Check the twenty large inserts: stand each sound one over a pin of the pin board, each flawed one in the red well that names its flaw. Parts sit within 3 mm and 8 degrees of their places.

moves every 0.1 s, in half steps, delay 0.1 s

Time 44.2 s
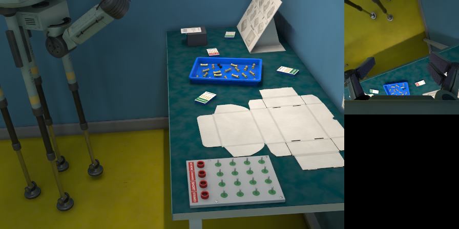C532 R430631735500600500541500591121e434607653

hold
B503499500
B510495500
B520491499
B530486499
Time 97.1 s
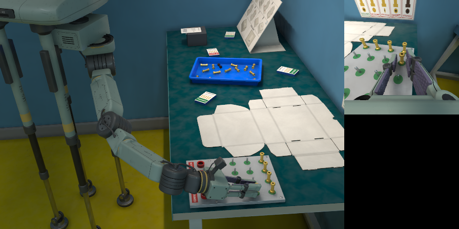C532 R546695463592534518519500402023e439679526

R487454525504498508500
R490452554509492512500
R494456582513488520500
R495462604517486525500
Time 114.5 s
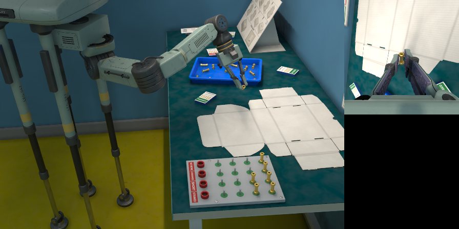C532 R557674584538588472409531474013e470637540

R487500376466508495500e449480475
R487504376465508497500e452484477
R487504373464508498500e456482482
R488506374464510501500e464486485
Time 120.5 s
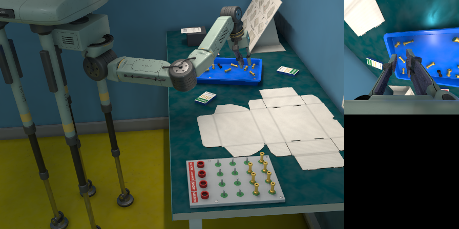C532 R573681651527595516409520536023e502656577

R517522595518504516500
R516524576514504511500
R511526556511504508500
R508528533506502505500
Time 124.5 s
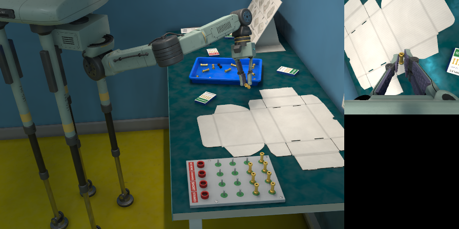C532 R563675588504589454411524539013e489626563

R482502383470506517500
R485502379471508519500
R484504376470508520500
R484506376472508521500
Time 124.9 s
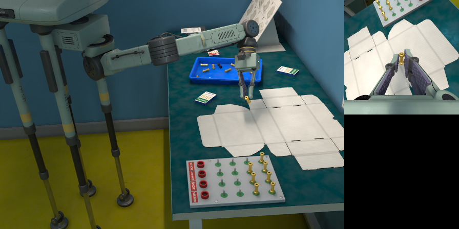C532 R559675562490576436410521539013e486624560

R484510381472508521500
R485512382473508523500
R486516378475508524500
R485516382478508523500
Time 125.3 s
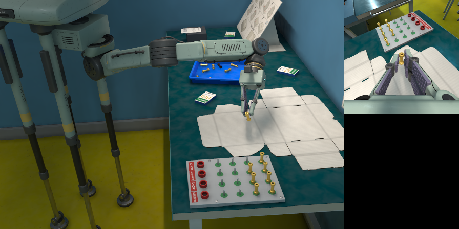C532 R556677536474560424410513542013e486626559

R484520384479508525500
R487524396481508523500
R491526414483506520500
R494528431488506516500
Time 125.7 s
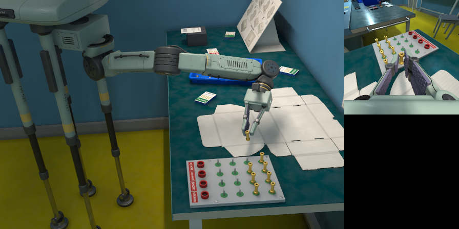C532 R552681513459543419412504547013e489634559

R495532446492504511500
R499530472495500506500
R501528488498498503500
R501516498
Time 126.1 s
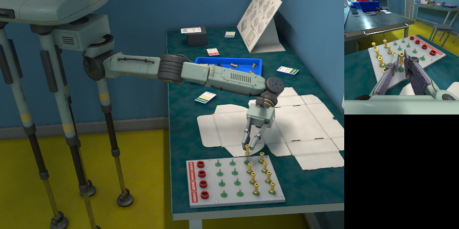C532 R551687503454535418413500549013e492642560

R500508500
hold
hold
R500506500
R500510500
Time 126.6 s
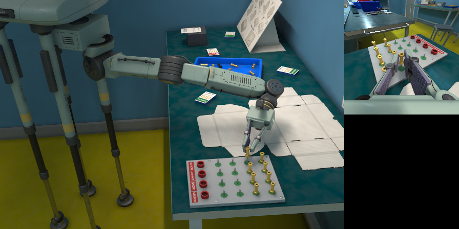C532 R551688503455535418413500548013e492644560

R500514500
R500516500
R500520500
R500524500
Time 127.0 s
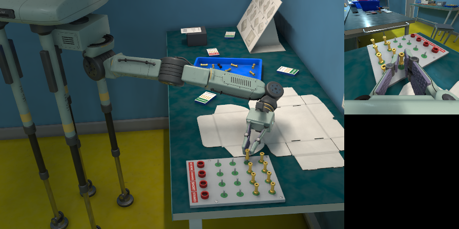C532 R551691503454535418413500548013e492645560

R500520500
R500514500500500500510
R500506500500502500509
hold
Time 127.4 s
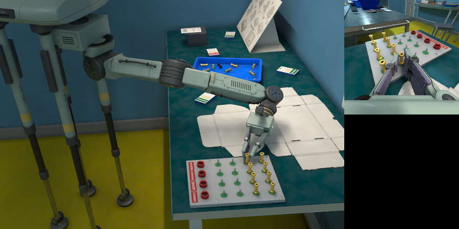C532 R551695503455535418413500548014e493648561

hold
R500496500
R502484507501498498500
R507470518
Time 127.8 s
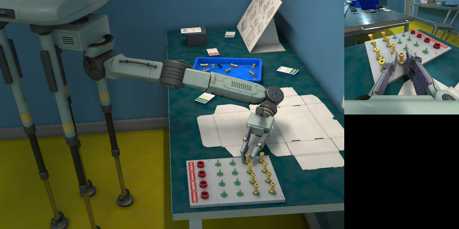C532 R551695503454534418413500549023e493648561

R510462540505498494500
R515462564510496487500
R519462589513492482500
R520468607518490479500
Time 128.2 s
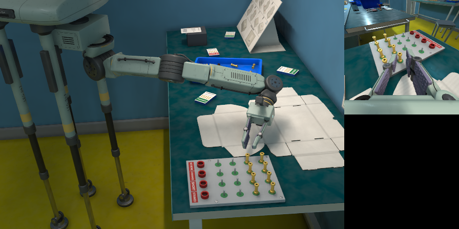C532 R554688511458540419412503547023e492641561

R524474619522490477500
R522478621522490477500e493448512
R524484625524490478500e497454518
R523486624525492479500
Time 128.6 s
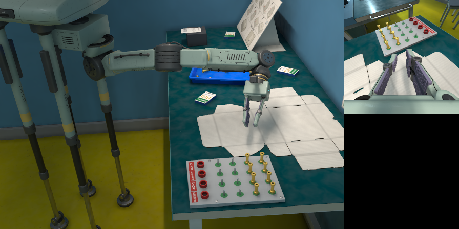C532 R558682535472557422409511541023e489630561

R522490621528492479500
R524490622528492479500
R524490622529492481500
R524494622529492481500
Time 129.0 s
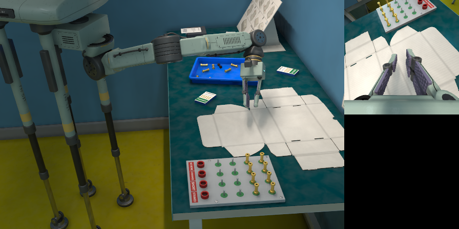C532 R563679561487573433409519537023e489625564

R524496622530492483500
R524496625532492484500
R524498619531494485500
R525500621531494488500
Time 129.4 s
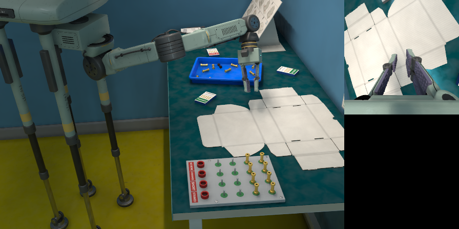C532 R568678587501586450410522536023e492624568

R525500621533494489500
R524502619533494489500
R524504619532494491500
R525504621533494492500
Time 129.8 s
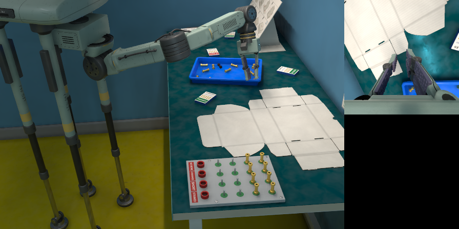C532 R573678612510595471410521538023e496627574

R525506621534494495500
R526508619534494495500
R526512619532494497500
R526512619532494497500
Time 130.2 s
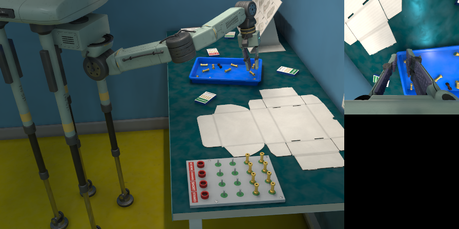C532 R578679638515599494409516538023e501632583

R526516619531494498500
R524518615530494500500
R524522605528494503500
R522524591523496502500
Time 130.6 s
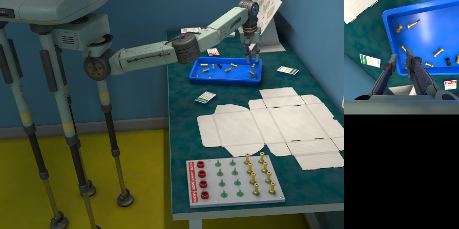C532 R584682662515598516408508537023e506638596

R518526570519496501500
R512528554514496501500
R509528532
R504524515506500499500
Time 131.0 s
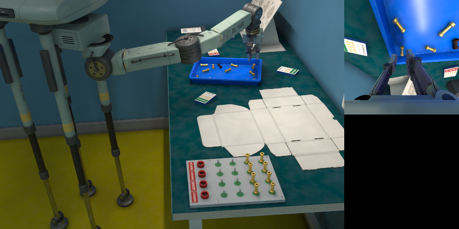C532 R587687678512595530406501535023e508644607

R502514504
hold
hold
hold
R501512498
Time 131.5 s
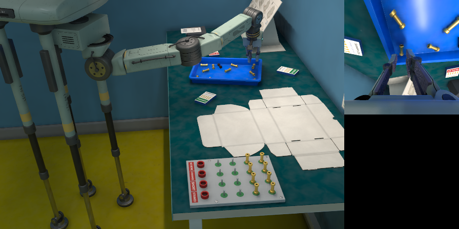C532 R588690681512594533406500535023e508646608

R500524500500498500500
R500534500
R500536500
R500530500
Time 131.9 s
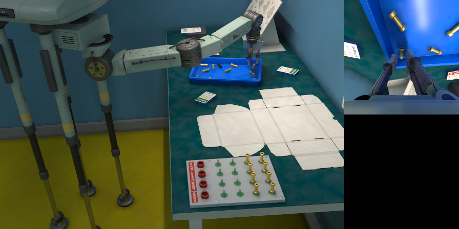C532 R588694681512594533406500534023e508648607

R500520500500500500486
hold
hold
hold
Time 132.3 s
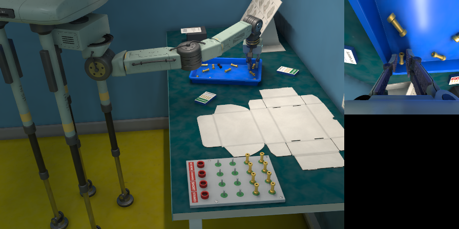C532 R588699680512594533406500534019e509650606

hold
hold
R500498500
R498482499498500499504
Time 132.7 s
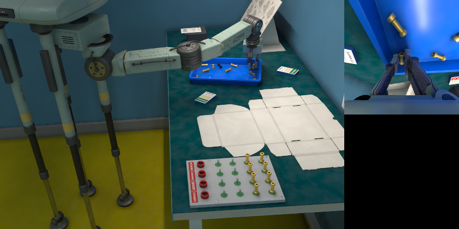C532 R588699680512594533406500534013e509650606

R498462493
R492446474492500497500
R484442448489500494500
R475444419483500490500e488466426
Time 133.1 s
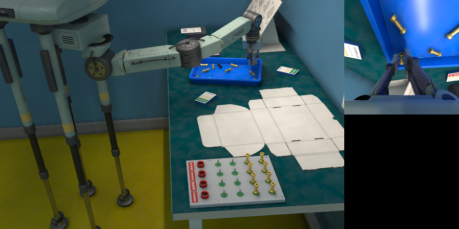C532 R587692678513594530406502534013e508646605

R469452397477500488500
R466460385474500488500
R465468379471500489500
R464476377469500492500
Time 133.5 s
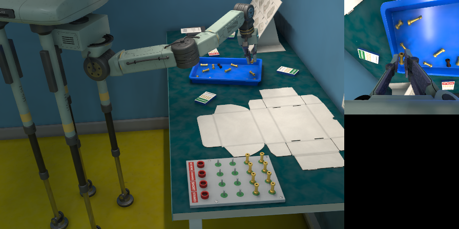C532 R581681658522596516407516533013e504638586

R463480375468502493500
R463482378466502495500
R464486377465500497500
R466488375464502498500
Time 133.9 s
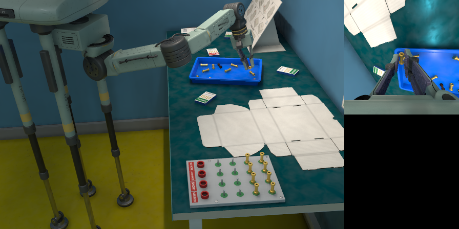C532 R573677633529596494409529529013e495630570

R466490375464502501500
R466492378466502502500
R466496378465502504500
R466496378464504505500
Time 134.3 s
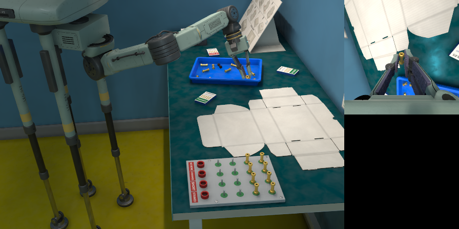C532 R566675606529591470409536521013e485622560

R466498375464504508500e466496465
R466500381466504509500e472510464
R468502379464504511500e471504469
R466502375465506514500
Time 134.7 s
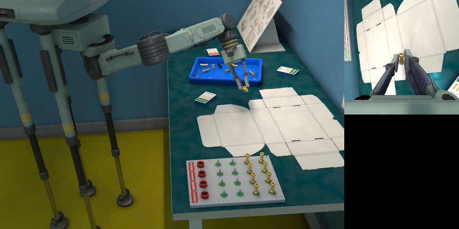C532 R558674581525582448408536513013e477620552

R466504375465506517500
R469508377467506518500
R470508376467506518500
R468510375469508519500
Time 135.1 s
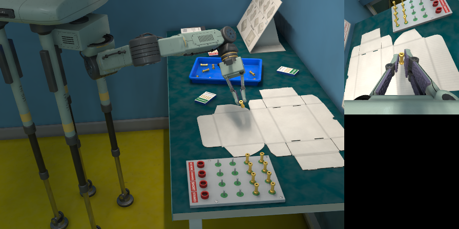C532 R551675555514568428404528509013e470618547

R468512379470508520500
R469516380472510521500
R471520381473510523500
R472522393476508522500
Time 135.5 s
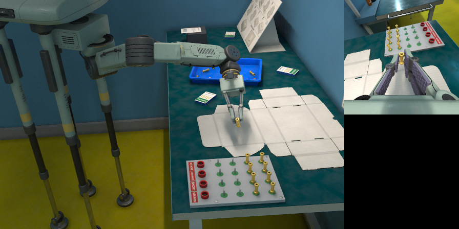C532 R544678528500552415402516510013e467618544

R476526405479508519500
R483528425484506515500
R487532443488504513500
R492532467494502508500
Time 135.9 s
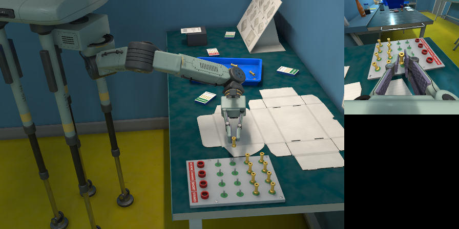C532 R539683508487538408401503515013e467622543

R497528488498502503505
R500516497
hold
hold
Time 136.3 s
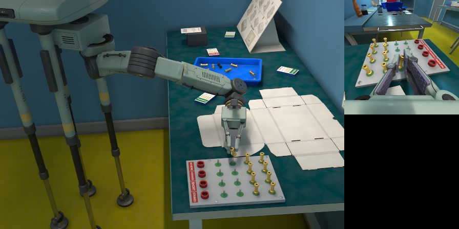C532 R538688503485534407401500516010e469626542

R502500501
hold
hold
hold
R502498501496498505500
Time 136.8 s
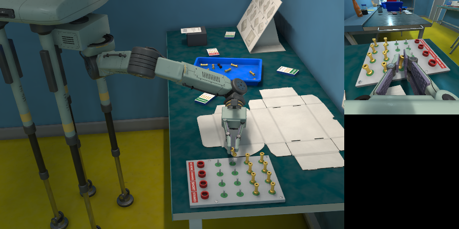C532 R538688503485534407401500516010e469626542

R503496502490498510500
R504496501485498516500
R501498498483498523500
R501500496479498525500
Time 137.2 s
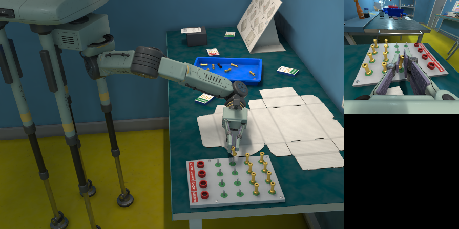C532 R539688504483526405401492515010e471627544

R499502494479496525500
R501502496482496521500
R500500497487498518500
R498502499492500511500
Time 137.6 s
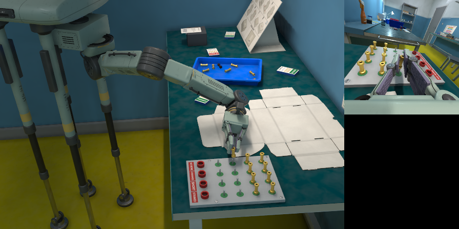C532 R539688503483509402404478515010e476630547

R500502500496500505500
hold
hold
R498500499
hold
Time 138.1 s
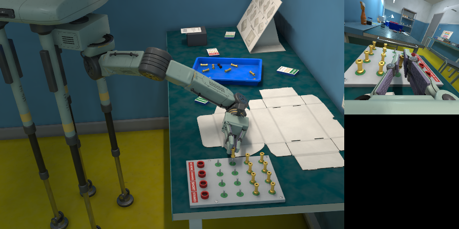C532 R539688502482506402405474516010e478631548

hold
hold
R500502500499500502500
R500506500
R502508501
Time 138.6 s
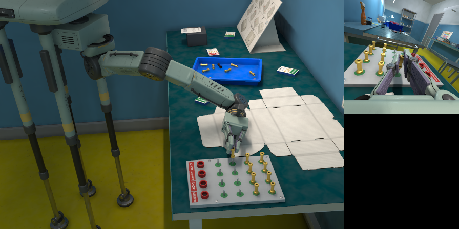C532 R538688502482506402405474516010e478631548

R500510500502500501500
R500510500
R500512500
R502512501
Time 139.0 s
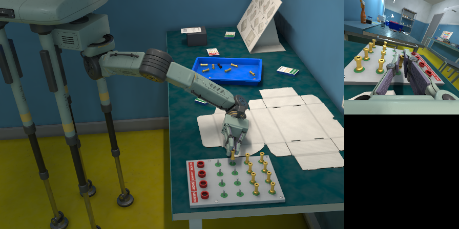C532 R538690502482506402405473516010e478632548

R502514501
R502510501
R502510501
R502508501
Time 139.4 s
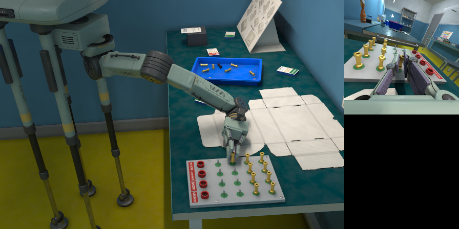C532 R538693502482506402405473516010e479634548

hold
hold
hold
R502500501500500500512
hold
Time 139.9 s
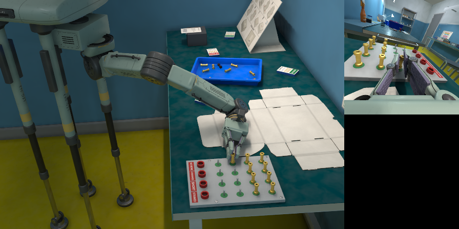C532 R538694502482506402405473516010e479635548

hold
hold
hold
hold
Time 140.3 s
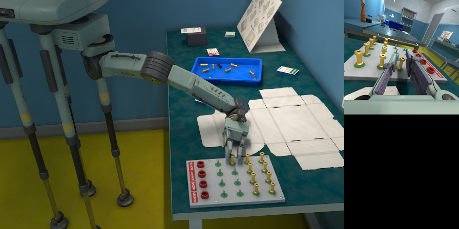C532 R539694502482506402405473516022e480635548

R499492504
R500478513
R505464531506496502500
R510460554514490505500
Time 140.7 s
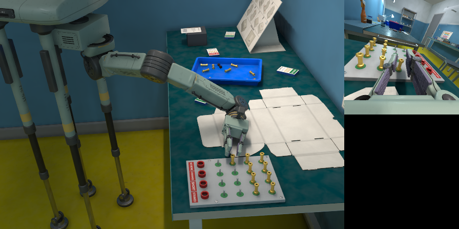C532 R539691504482507402405473515022e479633548

R516462579522486507500
R519468601527482510500
R518474613530480513500
R518478620534476515500e492452521
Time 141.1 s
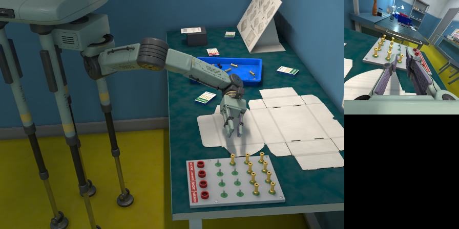C532 R542683522493522403406466499022e477623550

R516482624534474518500
R514484625531474518500
R513488624533474519500
R510490622532474521500
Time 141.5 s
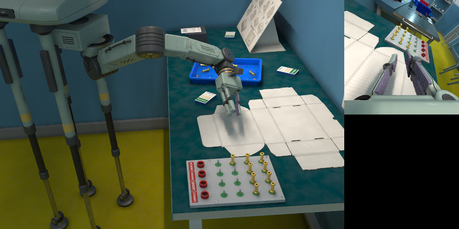C532 R545679548507544411413458473022e475614554

R507492625531472523500e511504508
R504494625529472524500e517522500
R504496622529472524500
R501496623528470526500
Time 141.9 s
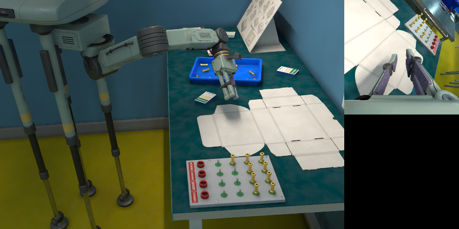C532 R547677575515565425429454446022e477614557

R498496623527468527500
R496498624527468527500
R494502622527468527500
R493502624526468529500
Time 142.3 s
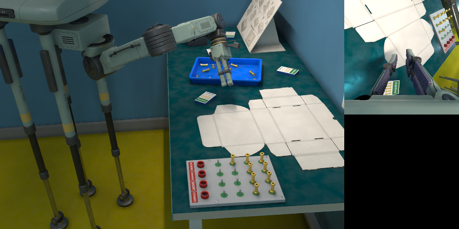C532 R546676601516580443453455424022e483616562

R491502623525468531500e537512547
R487504622525466531500
R485506621522466531500
R484508620522466531500
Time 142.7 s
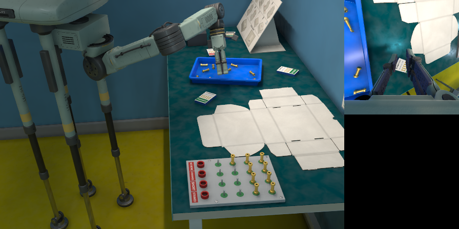C532 R543677627509592461483463409022e491619572

R482510621521466533500
R479512619521466533500
R476516617521466533500
R473520617519464534500e530526584
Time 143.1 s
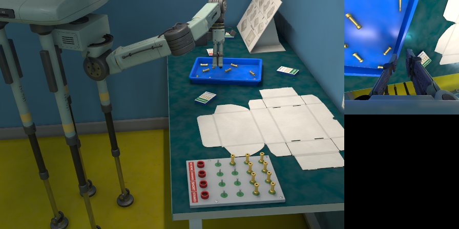C532 R539679652493597475515477404022e500625586

R476522607515468531500e519508586
R477522595513472527500e515512584
R481526580512476524500e512520571
R485530561510480520500e507516555
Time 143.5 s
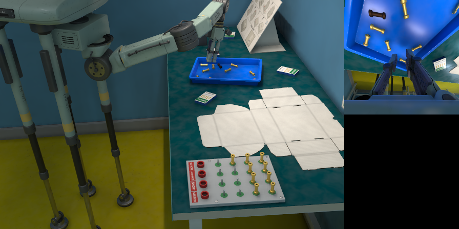C532 R534684674477596482540492409022e505629604

R490530540506488512500e503510537
R495528521504494505500e503510517
R497520508
R499510502
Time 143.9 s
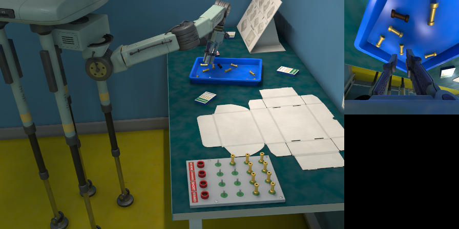C532 R532690682470594483548500412022e506633613

hold
hold
hold
R500512500
R500524500
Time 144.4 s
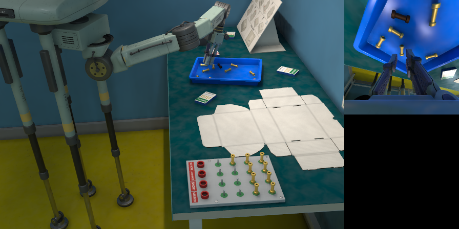C532 R532690682470594484547500412022e506633613

R501534498
R501534498
R500528500
R500518500500500500487
